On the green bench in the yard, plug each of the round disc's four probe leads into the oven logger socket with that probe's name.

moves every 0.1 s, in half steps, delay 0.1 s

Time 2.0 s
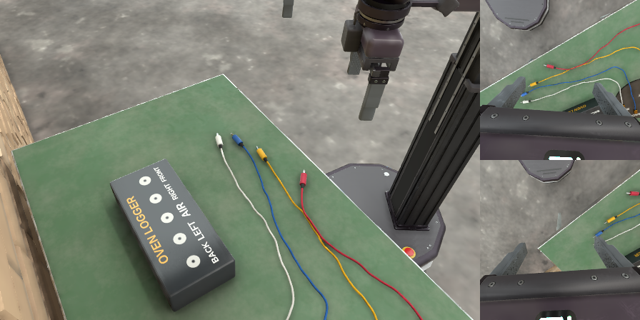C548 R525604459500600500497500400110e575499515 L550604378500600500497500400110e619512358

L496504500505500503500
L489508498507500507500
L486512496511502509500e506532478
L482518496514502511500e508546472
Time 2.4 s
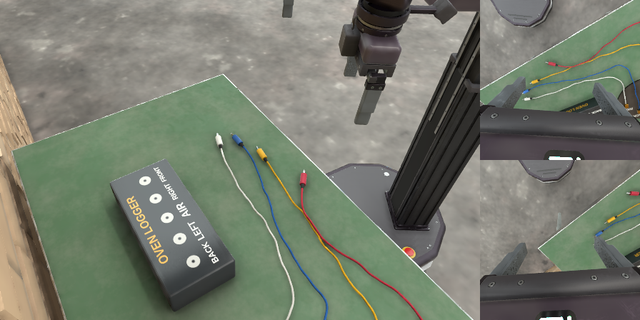C548 R525604460500600500497500400110e575499515 L548606378497600505496505400110e620514357

L475526494518502513500e507554469
L471532498519504514500e504562467
L466540502521508515500e499570467
L460548511522510518500e494578468
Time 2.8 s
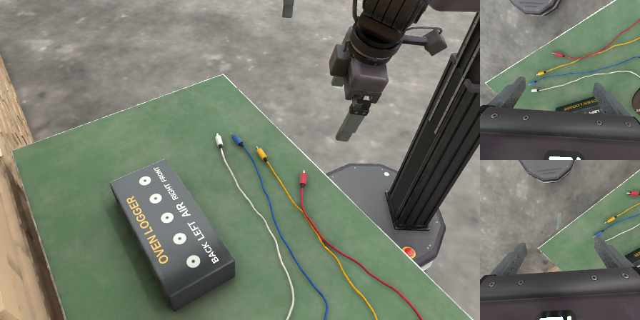C548 R525604459500600500497500400110e575499515 L541612377488597519492518402110e622525350

L455554519520512517500e483582471
L451560531517514518500e472586476
L449566541516518517500e463590480
L446566554513522517500e452584487
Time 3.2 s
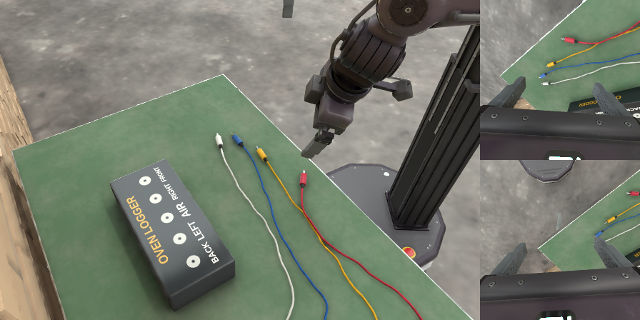C548 R525604459500600500497500400110e575500515 L531625381478591536479531407110e619543344

L446566565510526518500
L447564571504528517500e437572504
L450560575500528516500e428564510
L450556577497530517500e420544516
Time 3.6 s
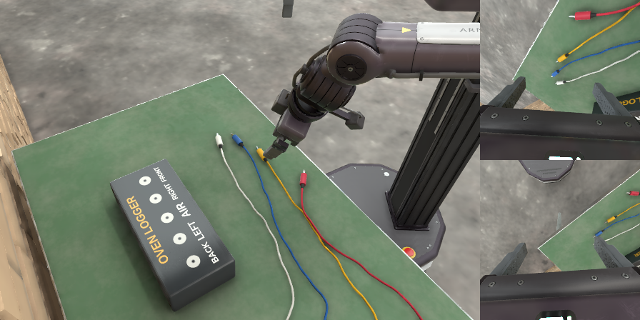C548 R525604459500600500497500400110e575499515 L518640395476586546457533416110e607560343

L453548572492532516500e421530522
L458542565488532516500e423520526
L464538558483532516500e426516529
L465530546483530516500e433506529
